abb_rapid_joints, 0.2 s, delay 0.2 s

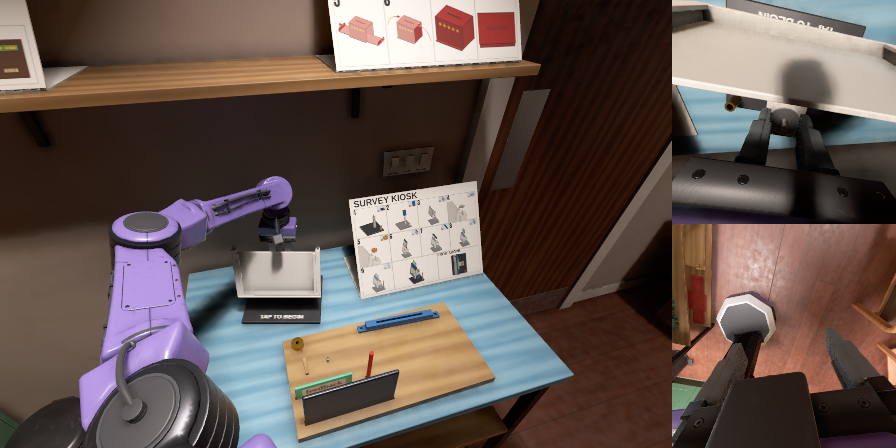R joints 82 94 127 123 -10 -151 96, 344 -395 392, 0 0 -100, 0 -100 0, 94. L joints 99 84 64 66 -56 -89 56, 425 664 143, 0 0 -100, -75 66 0, 30. Torso joints 824. Base. Head 49 37. Camera 107 65 755, 52 60 -60, 75 -66 0
T_ROB_R: MoveAbsJ [82.4,94.1,127.0,123.3,-9.9,-150.8,95.6], vmax, fine, tool0;
T_ROB_R: g_MoveTo 94.0;
T_ROB_L: MoveAbsJ [98.7,84.0,64.1,66.3,-56.1,-88.7,56.0], vmax, fine, tool0;
T_ROB_L: g_MoveTo 30.5;
Set_torso [824.5];
Set_base [0.0,0.0,0.0];
Set_head [49.0,37.0];

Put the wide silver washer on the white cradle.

T_ROB_L: MoveAbsJ [98.7,83.8,64.1,66.0,-55.9,-88.7,55.8], vmax, fine, tool0;
T_ROB_L: g_MoveTo 44.1;
